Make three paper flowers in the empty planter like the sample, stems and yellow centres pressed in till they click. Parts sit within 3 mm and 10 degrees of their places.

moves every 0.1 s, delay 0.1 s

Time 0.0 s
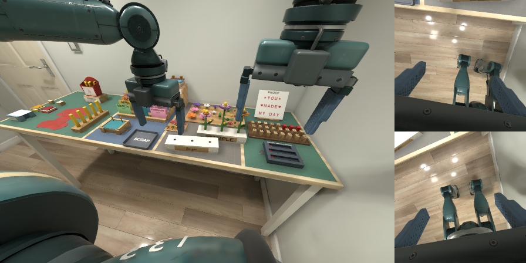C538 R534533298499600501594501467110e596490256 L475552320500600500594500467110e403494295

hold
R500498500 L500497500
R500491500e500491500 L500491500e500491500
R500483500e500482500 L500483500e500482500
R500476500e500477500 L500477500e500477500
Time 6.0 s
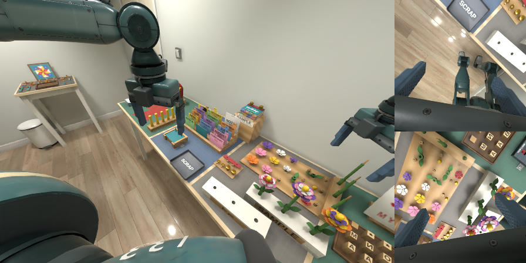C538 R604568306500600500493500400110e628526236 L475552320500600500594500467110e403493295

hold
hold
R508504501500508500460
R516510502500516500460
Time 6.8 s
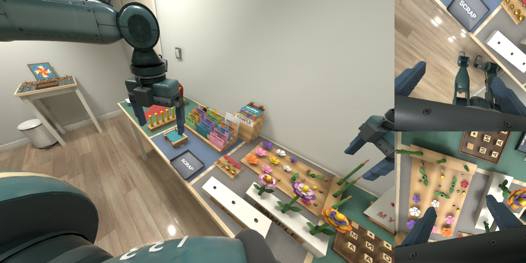C538 R616575307500600500463500407079e629529234 L475552320500600500594500467110e403493295

R536522504500519500460
R533521503500518500460
R526516503500513499464
R519511502500507499500
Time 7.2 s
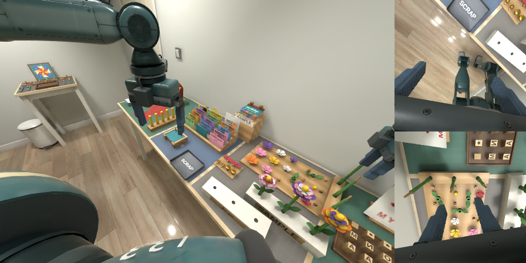C538 R631584309500600500440500420043e629532234 L475552320500600500594500467110e403493295

R510506501
hold
hold
hold
R499505502500505500500
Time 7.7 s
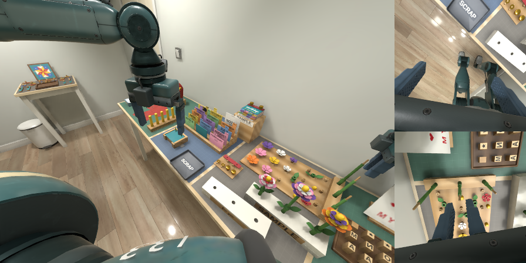C538 R634586309500600500437500422020e629533234 L475552320500600500594500467110e403493295

R499510503500510500500
R499511503500511500500
R499509502501510500500
R500512501501507500500
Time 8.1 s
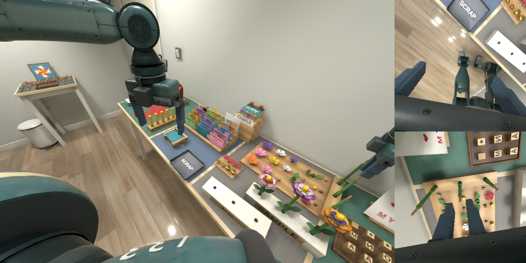C538 R634590310500600500429500430020e629535235 L475552320500600500594500467110e403493295

R500517500
R500526500
R500533500
R500535500e499510504
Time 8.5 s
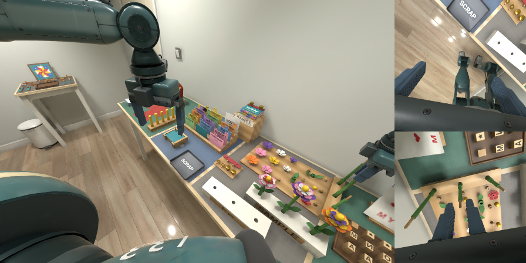C538 R634597310500600500424500435020e629537235 L475552320500600500594500467110e403493295

R500531500e499508503
R500522500e499506502
R500515499
R500507500
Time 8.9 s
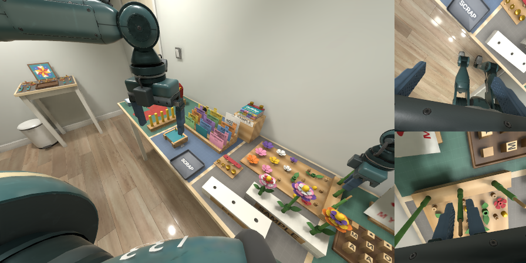C538 R634610310500600500425500434020e628541236 L475552319500600500594500467110e403493295

hold
hold
R500499500500500500480
hold
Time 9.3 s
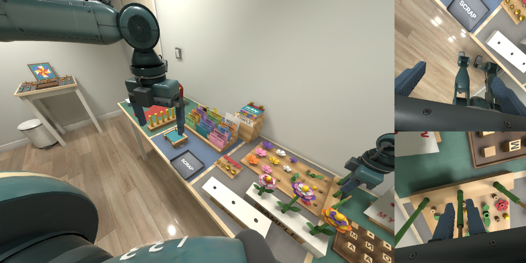C538 R634612310500600500425500434020e628542237 L475552320500600500594500467110e403493295

hold
hold
hold
hold
R500487500
